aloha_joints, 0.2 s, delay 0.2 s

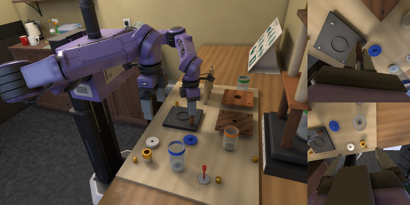R joints 136 61 60 111 -28 -115 83, 447 -269 263, 0 0 -100, 0 -100 0, 94. L joints 93 6 85 75 -54 -105 -49, 511 -53 113, 0 0 -100, 49 -87 0, 19. Torso joints 714. Base. Camera 696 -769 627, -38 76 -53, 92 39 -10
[1.619, 0.105, 1.488, 1.308, -0.935, -1.825, -0.859, 0.20, 2.381, 1.061, 1.053, 1.940, -0.489, -2.004, 1.454, 1.00, 0.714, 0.000, 0.000, 0.000]

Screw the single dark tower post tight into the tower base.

[1.481, 0.099, 1.662, 1.297, -1.018, -1.997, -1.855, 0.00, 2.377, 1.063, 1.052, 1.942, -0.495, -2.000, 1.453, 1.00, 0.716, 0.000, 0.000, 0.000]
